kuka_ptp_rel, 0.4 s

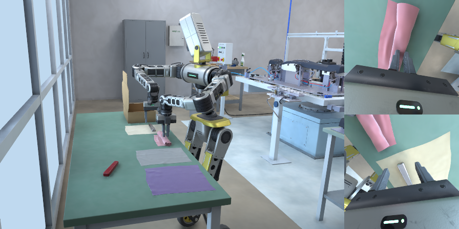R joints 91 31 -105 118 -96 76 -157, 346 -81 77, 0 0 -100, 90 -43 0, 70. L joints 71 32 -93 116 69 -85 -21, 344 80 33, 1 0 -100, -96 27 -1, 12. Torso joints 454. Base. Camera 1180 1539 580, -50 -83 -25, -86 51 2

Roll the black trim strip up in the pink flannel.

L: PTP_REL {A1 0.19, A2 -0.45, A3 0.25, A4 -1.17, A5 0.38, A6 0.03, A7 -0.78}
